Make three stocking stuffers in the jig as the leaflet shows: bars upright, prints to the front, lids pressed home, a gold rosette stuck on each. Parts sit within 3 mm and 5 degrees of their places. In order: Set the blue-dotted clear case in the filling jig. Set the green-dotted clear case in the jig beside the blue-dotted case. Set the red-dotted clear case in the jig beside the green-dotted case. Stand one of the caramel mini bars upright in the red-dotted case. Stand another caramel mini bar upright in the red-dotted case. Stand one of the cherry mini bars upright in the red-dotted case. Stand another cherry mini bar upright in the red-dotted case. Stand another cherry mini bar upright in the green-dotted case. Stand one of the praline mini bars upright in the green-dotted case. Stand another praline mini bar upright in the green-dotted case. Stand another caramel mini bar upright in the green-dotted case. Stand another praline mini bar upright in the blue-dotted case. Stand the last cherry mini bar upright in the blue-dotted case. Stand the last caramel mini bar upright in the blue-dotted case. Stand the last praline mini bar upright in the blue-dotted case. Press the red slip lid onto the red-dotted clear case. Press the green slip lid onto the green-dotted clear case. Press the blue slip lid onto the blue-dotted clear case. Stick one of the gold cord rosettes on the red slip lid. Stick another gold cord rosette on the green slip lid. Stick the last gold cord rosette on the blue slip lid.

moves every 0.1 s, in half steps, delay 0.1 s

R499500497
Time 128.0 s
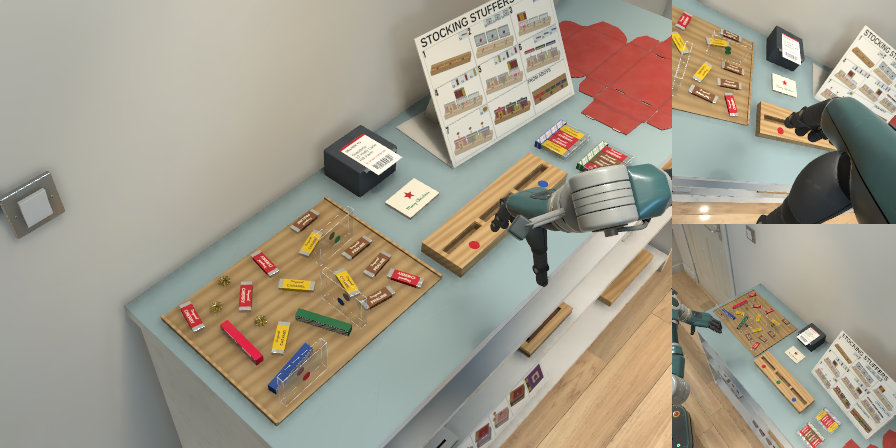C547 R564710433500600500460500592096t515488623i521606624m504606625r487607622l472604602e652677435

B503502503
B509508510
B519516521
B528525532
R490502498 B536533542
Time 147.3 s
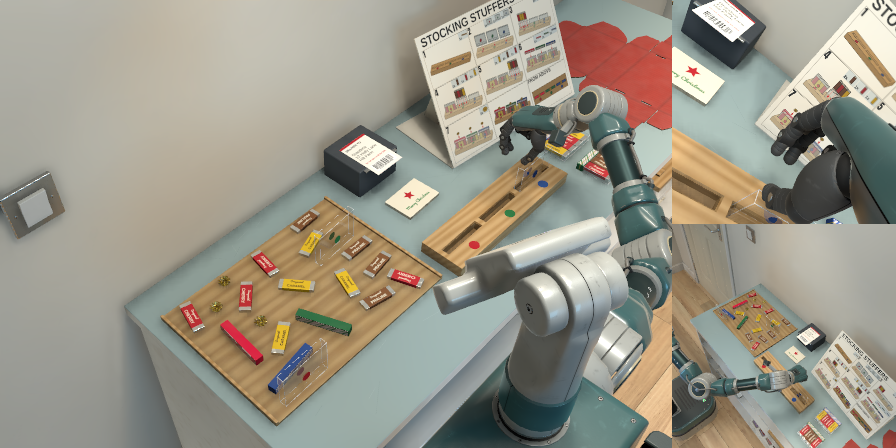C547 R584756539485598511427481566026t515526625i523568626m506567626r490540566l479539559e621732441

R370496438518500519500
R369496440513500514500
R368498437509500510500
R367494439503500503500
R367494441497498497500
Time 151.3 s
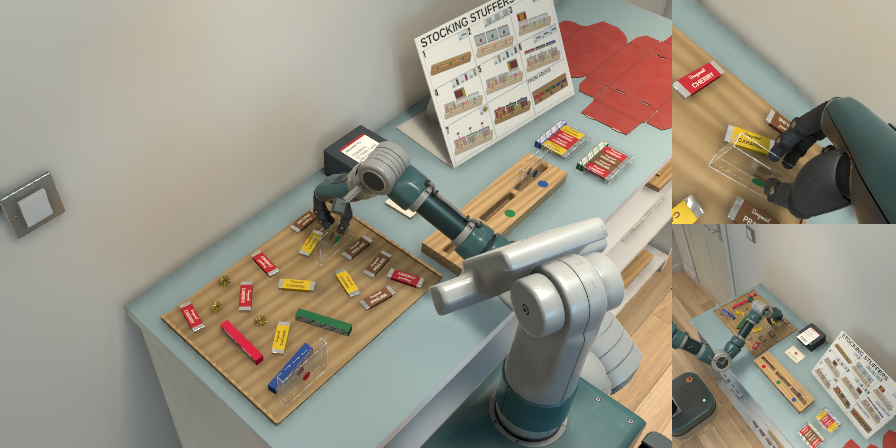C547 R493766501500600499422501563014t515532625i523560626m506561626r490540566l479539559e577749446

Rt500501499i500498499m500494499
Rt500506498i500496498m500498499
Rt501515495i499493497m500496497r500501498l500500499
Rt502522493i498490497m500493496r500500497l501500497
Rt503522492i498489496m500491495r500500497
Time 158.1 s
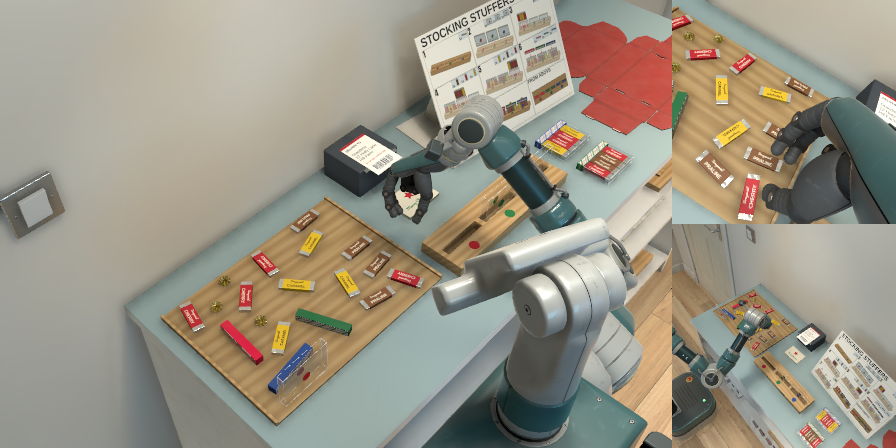C547 R523742482493594466419515557026t515526625i524568625m506568625r490541566l478540559e601741447

R398510398501494498500
R402514393504494495500
R408520389508496492500
R414524385513500490500e439504506
R425530381519504491500e438502504
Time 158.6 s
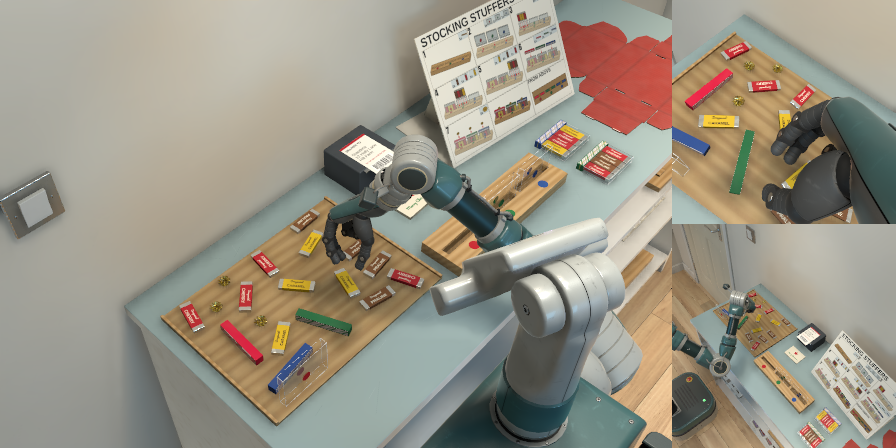C547 R498744456497594466417517553026t515526625i524568625m506568625r490541566l478540559e583746448

R436532381525508491500e435494505
R446534388531512494500e427500497
R457532401535514495500e425506487
R471534420530514500500e438518478
R483532443523512503500e466520479
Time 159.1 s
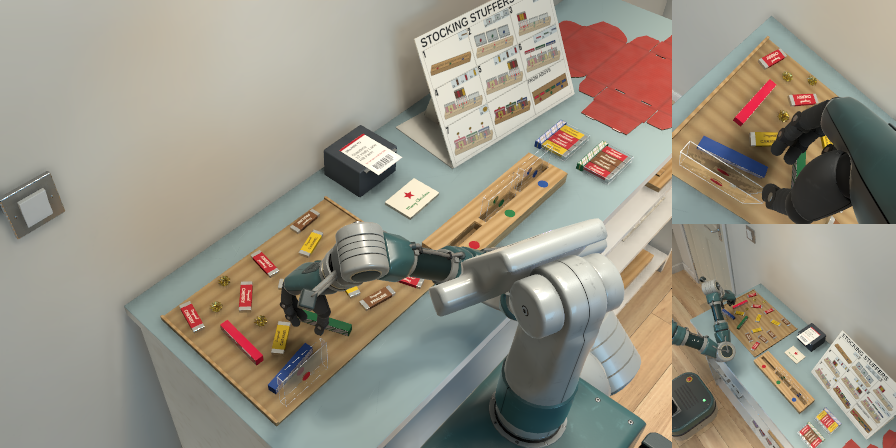C547 R483753430503599489423509563026t515526625i524568625m506568625r490541566l478540559e565747448

R493526466514508504500
hold
R500504496
hold
R499500497
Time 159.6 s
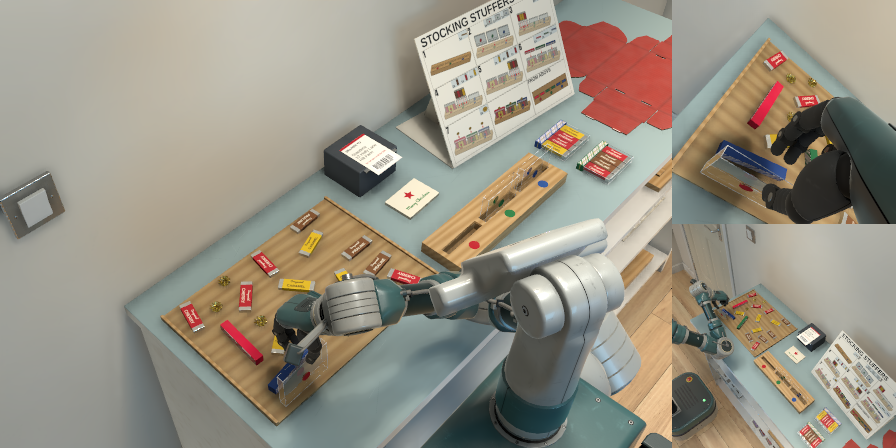C547 R480758422500600500426500568026t515526625i524568625m506568625r490541566l478540559e560750444

hold
hold
R502510496
R502524496
R502534496
R500536496
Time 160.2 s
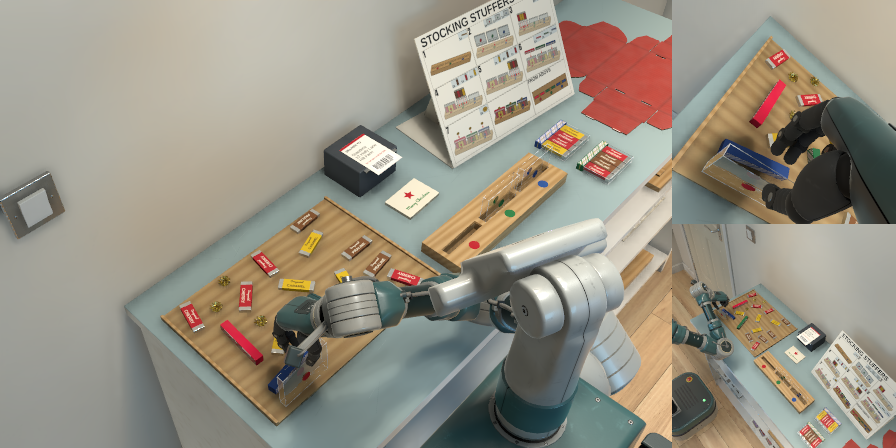C547 R480760422501600500426501568026t515526625i524568625m506568625r490541566l478540559e561750444

R500530496
R501520498
hold
R501502498
hold
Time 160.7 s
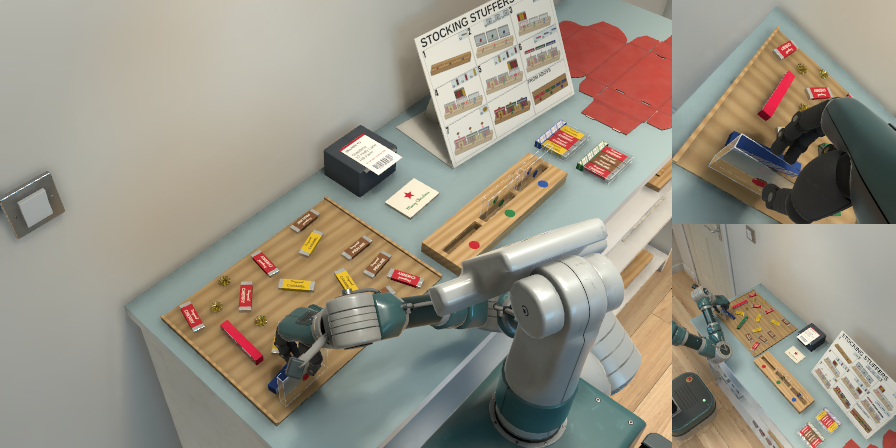C547 R480766422501600500426501568026t515526625i524568625m506568625r490541566l478540559e565753443

hold
Rt500506500i500496500m500495500
hold
Rt500506500i500496500m500495500
Rt500505500i500496500m500495500
Rt500505500i500496500m500495500
Rt500505500i500496500m500495500
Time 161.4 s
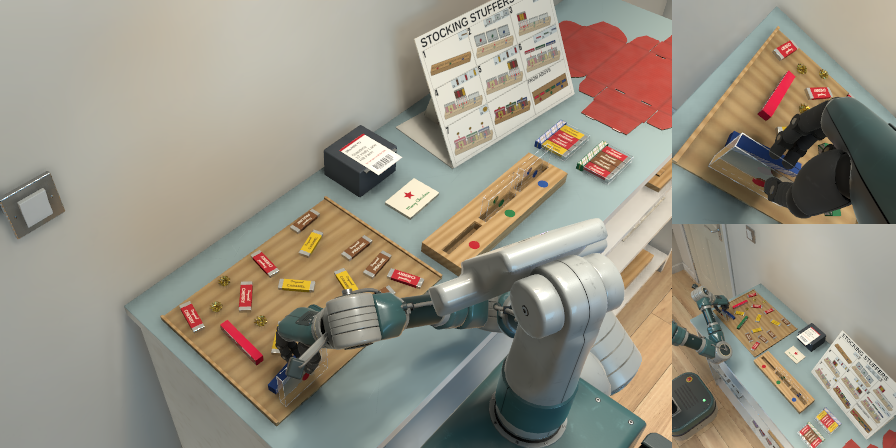C547 R480766422501600500426501568014t515533625i524563625m506561625r490541566l478540559e564753443

Rt500501499i500495500m500500499
Rt500506498i499499499m500497498
Rt501514495i499496498m500494497r500500498l501500499
Rt502521493i498493497m500490496r500500497l501500497
R501488498t502522492i498491497m500490496
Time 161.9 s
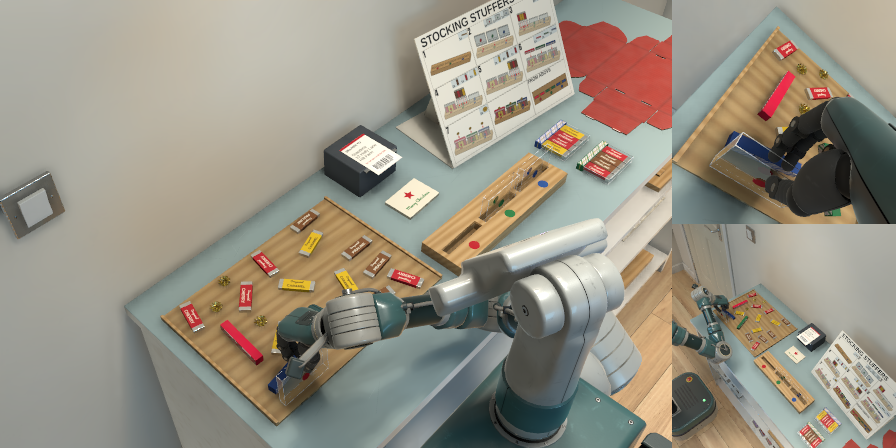C547 R480766422500600500426501568010t515535624i524560625m506560625r490541566l478540559e564753443

R501464498t502520493m499489496r500500497l501500498
R514442513r500500497l501501498
R538434538i499490497m499489495l500500498
R569442568r500500497l500500498
R589460588499502502500e621456539
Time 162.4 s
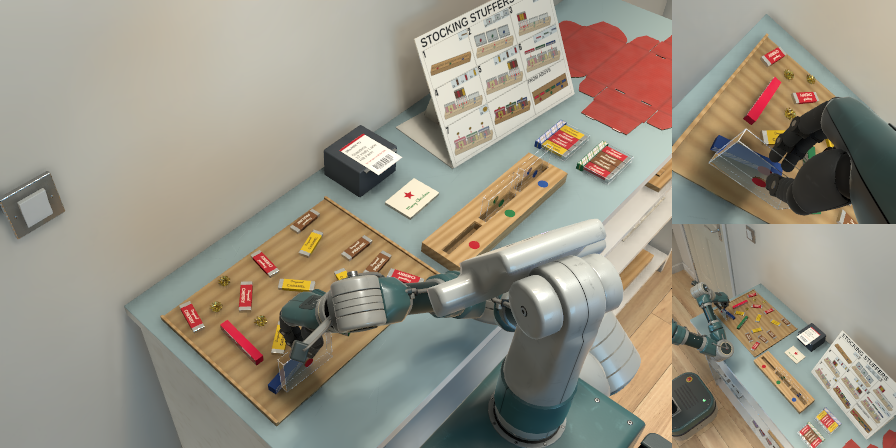C547 R482759424500600500426501568009t515536624i523560625m506559626r490541562l479540555e564749446

R598480596i499491497r500501497l500501498e651448528
R601492600
R599498599
R598500601501502498500r500501498l500501498
R591500593
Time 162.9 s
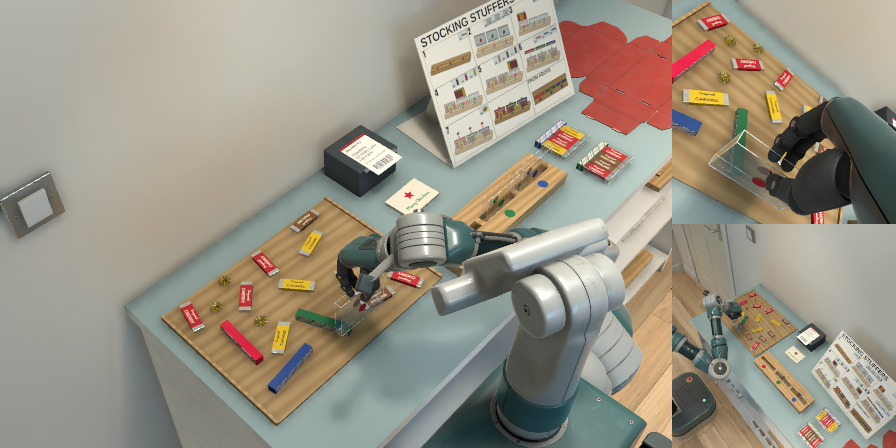C547 R507752450499600499427500568009t515536624i524560625m506559625r490541558l479541552e600735451

R579498579
R569498568r499501499
R559498560
R548498551e535298484
R540498543e514324482
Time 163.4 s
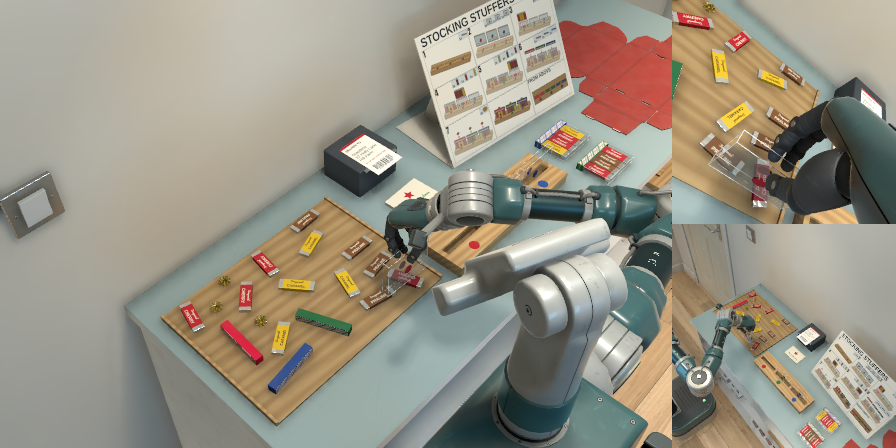C547 R527752471500600499428501569009t515536624i524560625m506559625r490543556l478542551e628704445

R538498542e505376478
R542498544
R560500558
R581500580
R592500594
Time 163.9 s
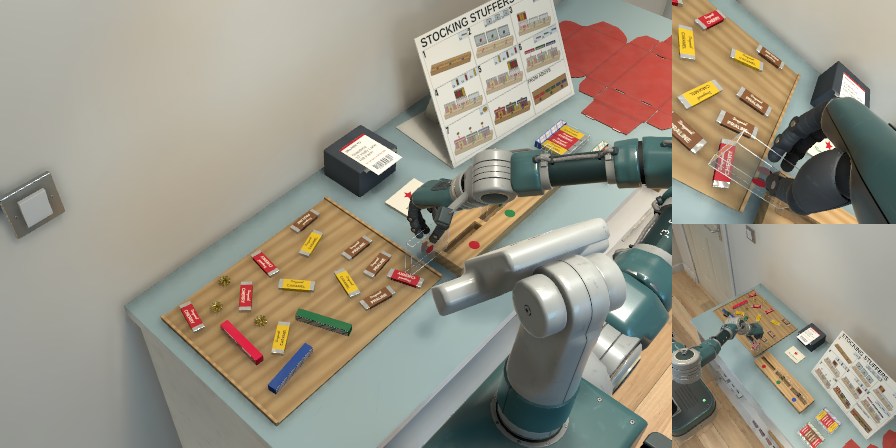C547 R538752483500600499428501569009t515536624i524560625m506559625r490543556l478542551e629673441

R591504591501502503500
R568520566
R537538535
R511538509
hold
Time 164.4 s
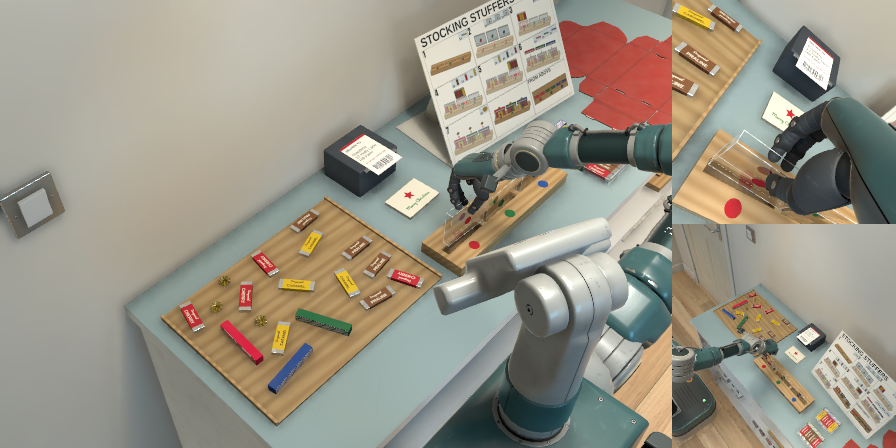C547 R557756503499600499428500570009t515536624i524560625m506559625r490543556l478542551e631670438

R500502496501500498500
hold
hold
R498504495504494502500
R495510491507490503500
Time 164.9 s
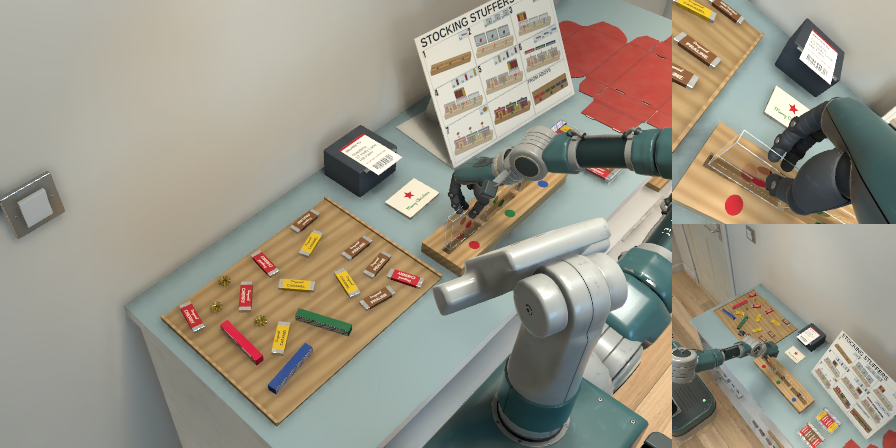C547 R558759503499600499428500570009t515536624i524560625m506559625r490543556l478542551e631672439

R495516491506492502500
R498518495
R499524497
R499524497
R498518495
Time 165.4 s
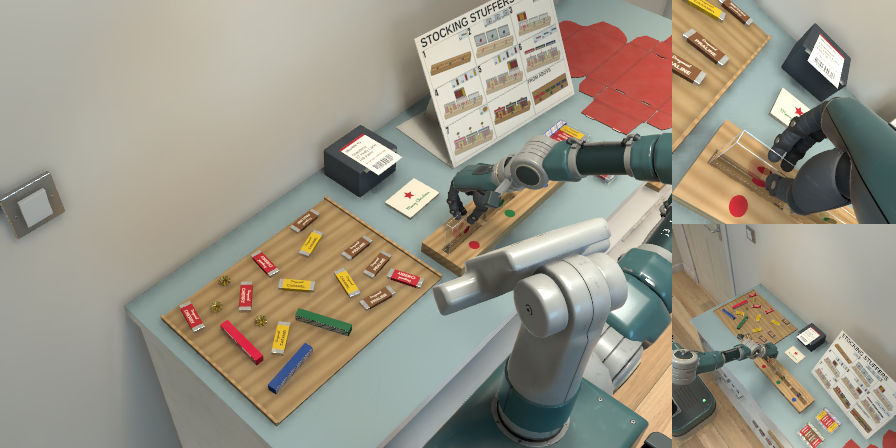C547 R557763502498600502425497566009t515536624i524560625m506559625r490543556l478542551e631674439

R498510495
R498504495
hold
R499500497
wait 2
Rt501510497i499495499m499495498
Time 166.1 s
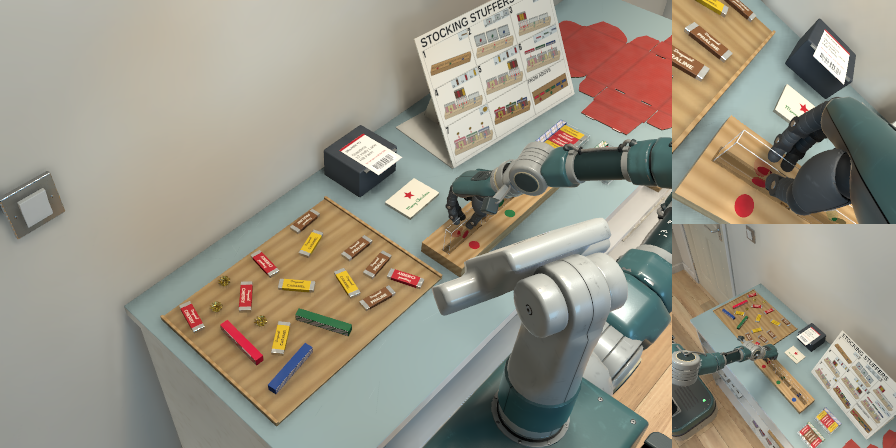C547 R557766502498600502425497566009t515535625i524560625m506559626r490543556l478542551e631676440

Rt499500500i500499500m500499500
Rt500499500i500501500m500501500
Rt500499500i500502500m500502500
Rt500499500i500503500m500502500
Rt500498500i500503500m500503500
Rt500492500i500507500m500506500r500500503l500499503
Rt500493500i500504500r500499504
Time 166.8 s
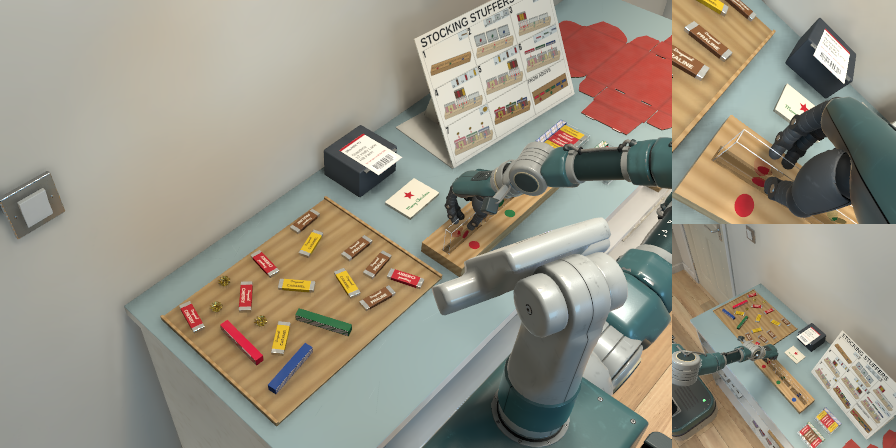C547 R557766502498600502425497566016t515532625i524564625m506563626r490543556l478542551e631676440

Rr500498507l501498506
Rl500499503
Rr500501503
Rr500500502l500500502
R500492496r500500502
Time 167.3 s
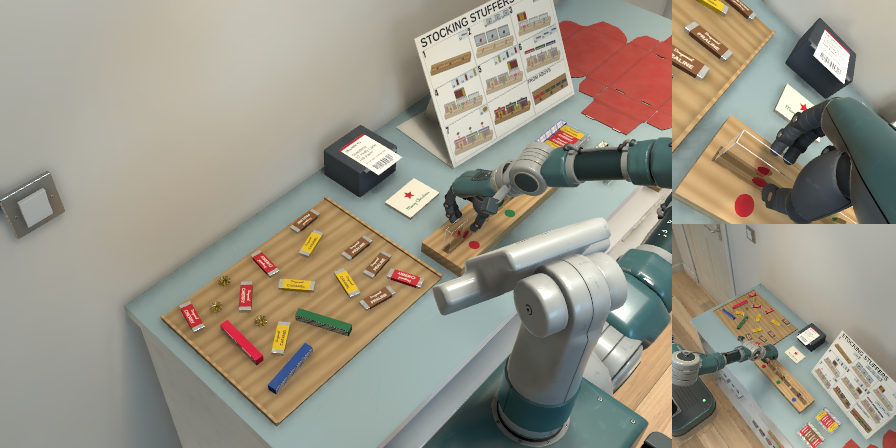C547 R557766502498600502425497566026t515526625i524567625m506567626r490541563l478540556e631676440

R500480496
R500466496r500499501l501500502
R499456497r500499501
R499454497
R498460495
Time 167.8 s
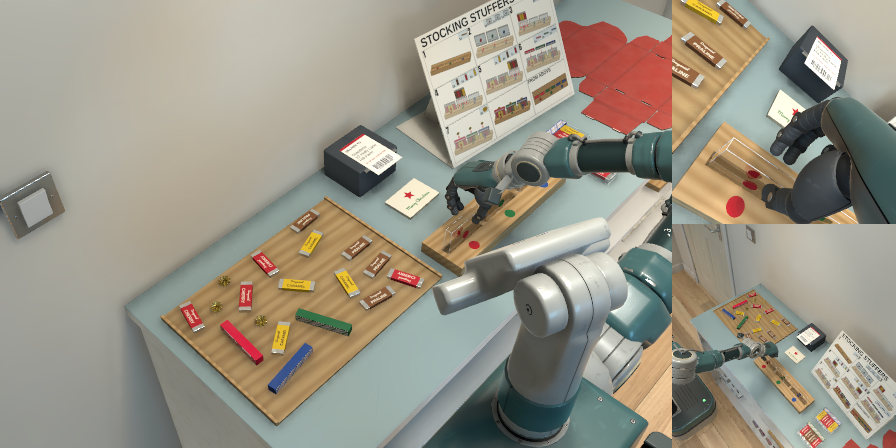C547 R557759502498600502425497566026t515526625i524567625m506567626r490540566l479539559e631672438

R498474495
hold
R499496497
hold
hold
hold
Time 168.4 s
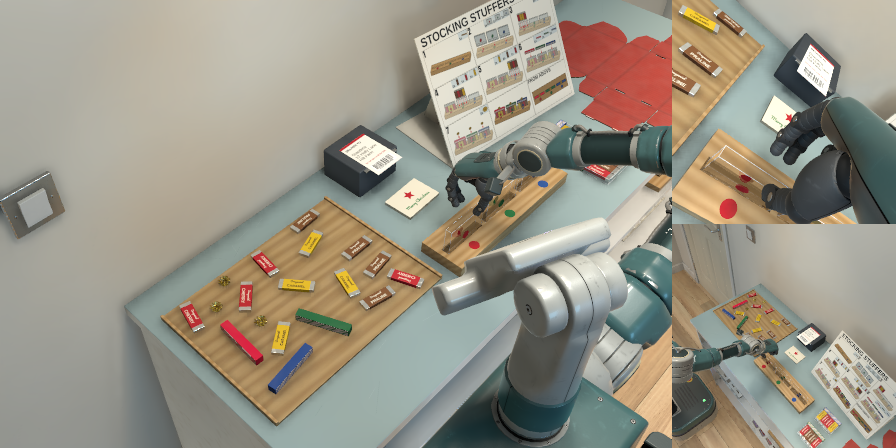C547 R557755502498600502425497566026t515526625i524567625m506567626r490540566l479539559e632670437

Rt500496500i499506501m500497497
Rt500485502i497518503m499484485
Rt500472501i495529501m499476467
Rt500468498i493530497m500483462
Rt500477496i494520495m501493467
Ri496509497m501500483
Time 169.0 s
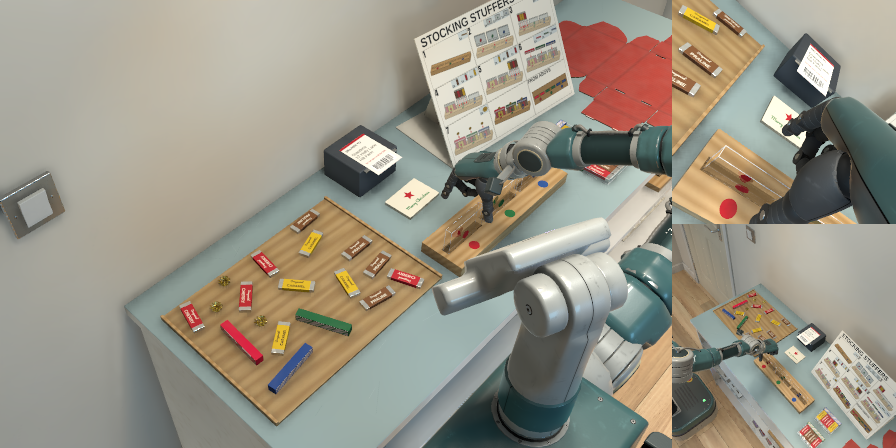C547 R557755502498600502425497566062t515495625i518600626m506543587r490540566l479539559e632670437

Rm500500492
Rm500500497
R497500497t500502501i500497501
R486500492t500508501i500491501
R472502488t500511501i500488501e491504511
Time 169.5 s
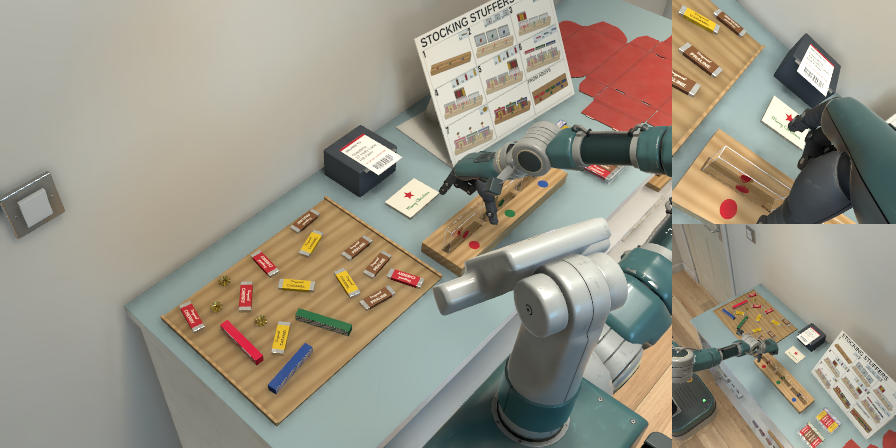C547 R557755502498600502425497566069t515489623i515603625m506543575r490540566l479539559e632670437

R450508479t500513501i500488499
R431516473i500488490
R415520466499502502500i500486483
R406518464499504502500t500501497i501490485
R413516465499508502500t500505493i501491492
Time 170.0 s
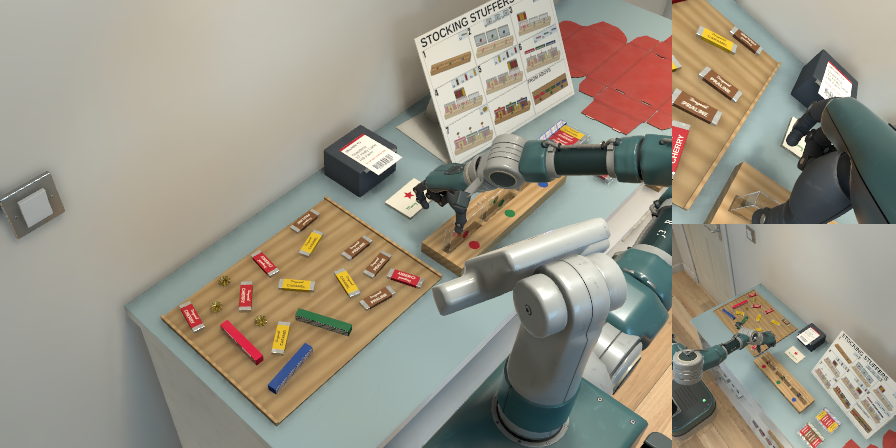C547 R541758497498600502425497567043t515503625i515579612m506543575r490540566l479539559e629677442

R424512470497514503500t500510485i501491498e477702514
R424512470496520505500t501511484i501495500e450674511
R412510467493524506500t501510488i500496500
R409514463492532509500t501510495
R413510465491536511500t500503500
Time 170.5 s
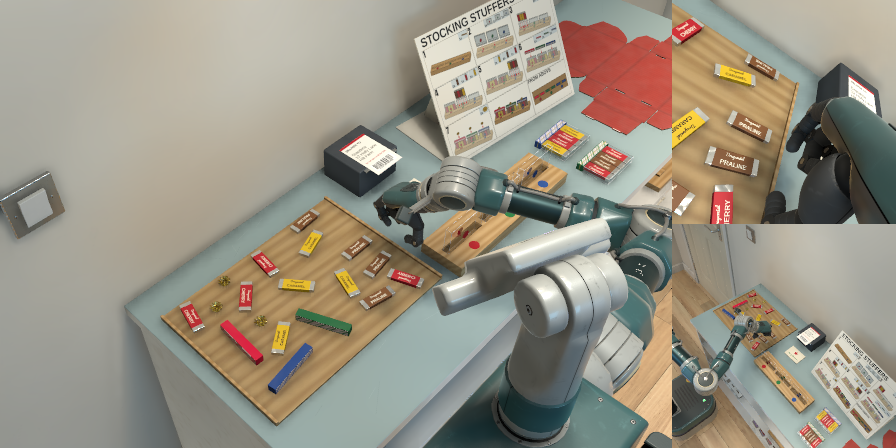C547 R520761489494600498437498578024t516518607i517570608m506543575r490540566l479539559e620721447

R418510467493540512500t500502499i501495498m500500498r500500499l500500499
R422510469492542514500t500501500i500500499m500500499r500501500l500499500
R424510470492542514500t501503499i500501500m500500501r500500501
R426512469493542517500i500499500m500500501r501500500
R426516469495544517500t501506498i501494498m500500497r500500497l501501498
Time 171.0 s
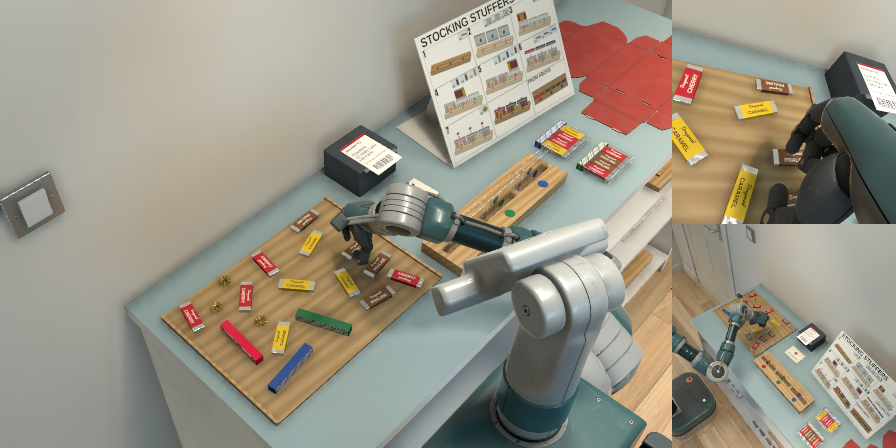C547 R499764481481598494468499595018t517523606i517569607m506543574r490540566l478539559e597742448

R428524469497544516500t500501500i500501500m500501500r500500499l501500500
R435534474498540514500m500500501r500500501l500500501
R449548478499534513500r500500502
R468554484500524511500
R485550489499514506500
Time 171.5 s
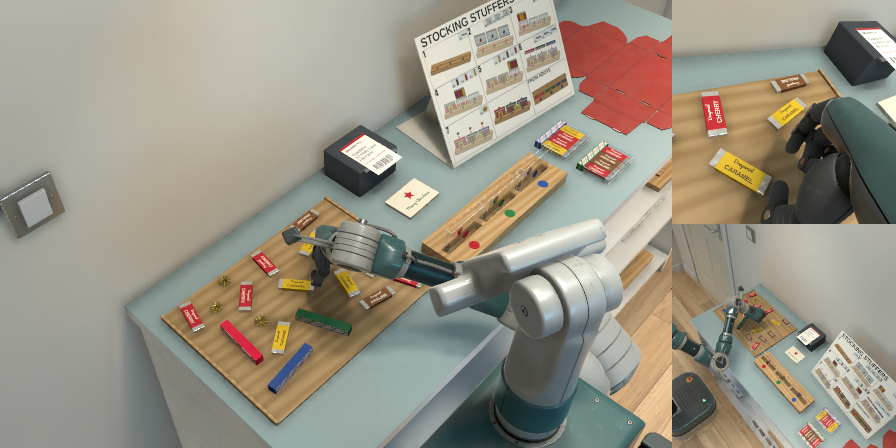C547 R483773476467595500502500600016t517525606i517569607m506543574r490540566l479539560e577755442

R497532497
R501516498500502500500
Re503496503
hold
hold
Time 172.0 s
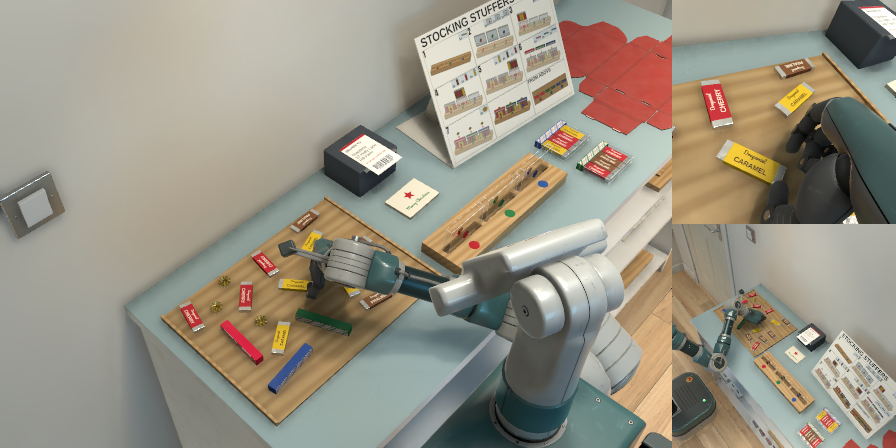C547 R482779475466594501506501600016t517525606i517569607m506543574r490540566l478539560e576758438

R499508497502504501500
R498518499502508501500
R496528498500508500500
R498528499
R499522497
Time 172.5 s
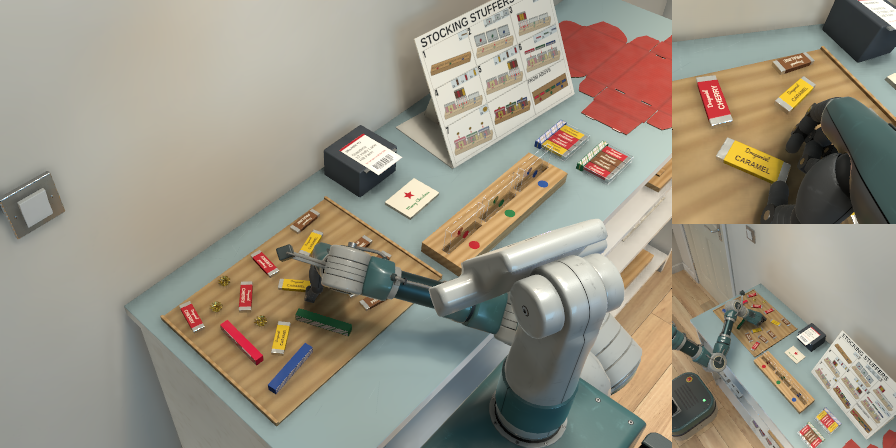C547 R481783476466594503510500599016t517525606i517569607m506543574r490540566l478539560e576759437

R502514496
R501506498
hold
R501500498
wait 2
Rt500505500i500496500
hold
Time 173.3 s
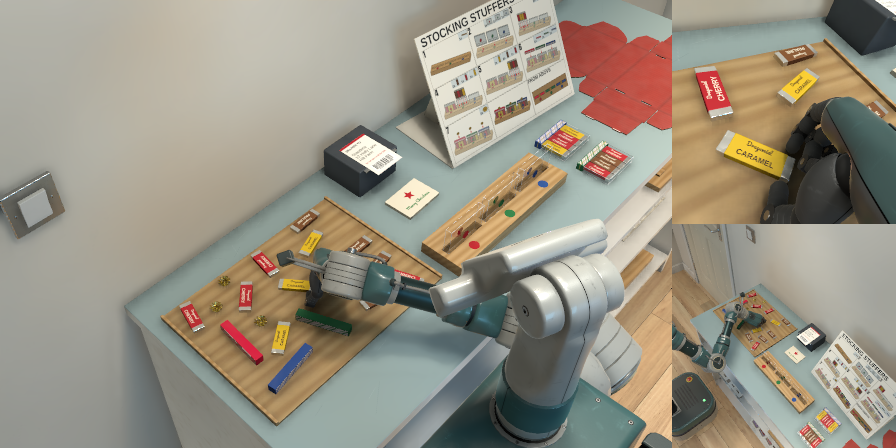C547 R481785475466594503510500599016t517525606i517569607m506543574r490540566l478539560e576760436

Ri500496500
Ri500496500
Ri500496500
Rt500499500i500499500
Rt500502499i501497498m500500498r500500498l501501498
Rt500505498i501494497m500500497r500500497
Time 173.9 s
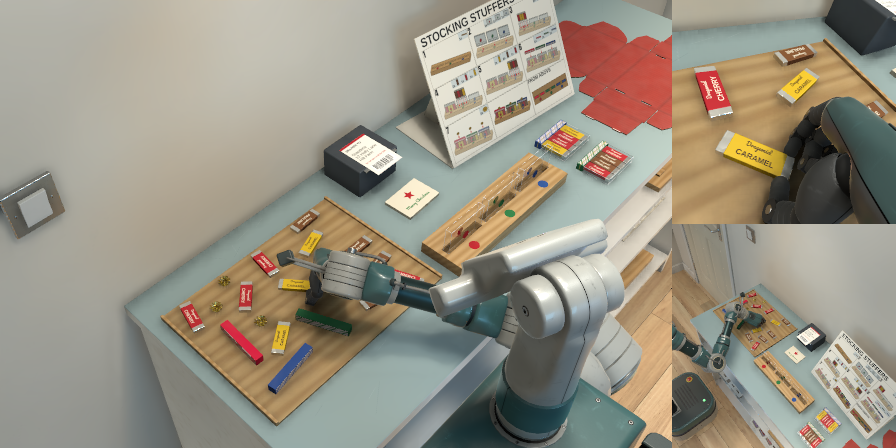C547 R482785476466594503510500599010t517528606i518564608m506543574r490540566l478539560e576760436

R499486497500498500500t500504498i501495498m500500497l501500497
R499464497500494500500t500503499i500496499m500500497r500500497l500500497
R504434500502488501500m500500497r500500497
R513408501500478500500m500500497r500500497l500500498e518462538
R527400507499462497500t500502499m500500497r500500497l500501498
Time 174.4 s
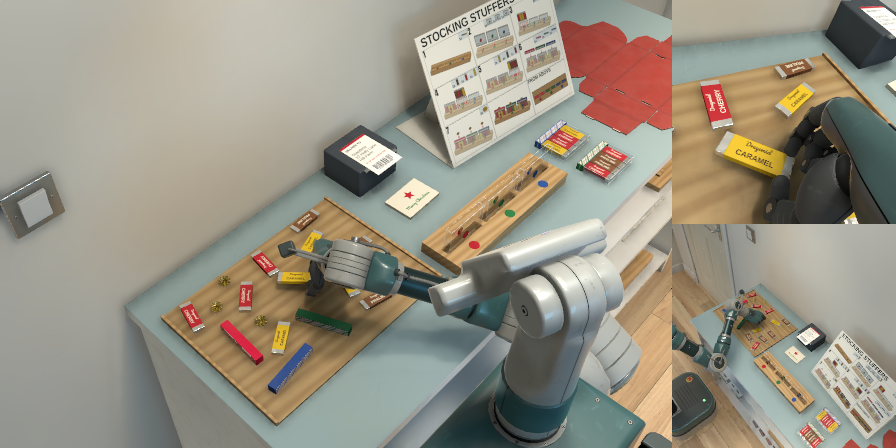C547 R482777476465594502505500600009t517530606i518564608m506543569r490540561l479540555e576758438

R548410516501446494500m500500497r500501498l500501498
R563432520501436492500t500503499i501495498m500500497r500501498l500501498
R573450523503432493500t500504499i501494498r500501498l500501498
R576466521503430493500t500505498i501493497m500501498
R577476522503428493500t500506498r499501498
